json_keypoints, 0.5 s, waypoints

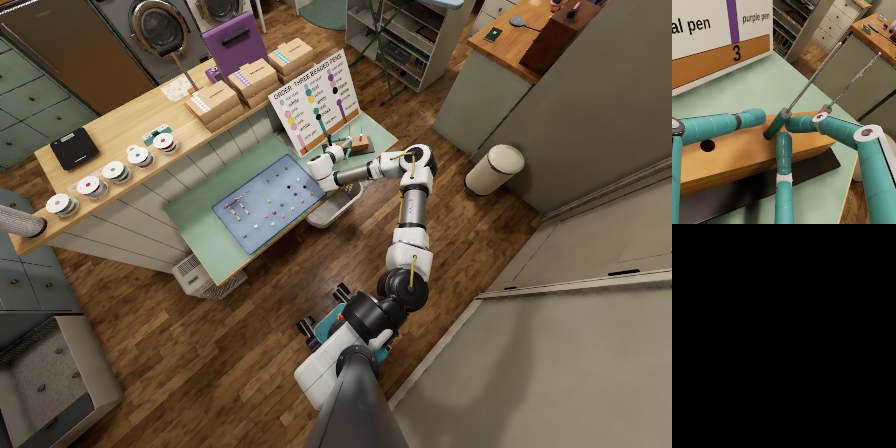R 655 -592 69, 30 -85 -43, -94 -34 1, 16, tips 0 -26 199, 7 4 200, -7 5 200. Base. Camera 129 -46 951, 27 -23 -93, -66 -75 0
{"arm": {"points": [618.7, -490.2, 120.6, 671.8, -586.4, 69.2, 638.0, -598.6, 69.6], "thumb": [0.0, -26.0, 199.0], "index": [7.2, 4.2, 199.7], "middle": [-7.4, 4.6, 199.6]}, "base": [0.0, 0.0, 0.000]}

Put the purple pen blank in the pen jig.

{"arm": {"points": [607.6, -428.2, 148.0, 659.7, -521.9, 90.9, 625.1, -534.0, 91.1], "thumb": [0.0, -26.5, 199.6], "index": [7.3, 4.4, 199.6], "middle": [-7.5, 4.8, 199.6]}, "base": [0.0, -0.1, 0.000]}
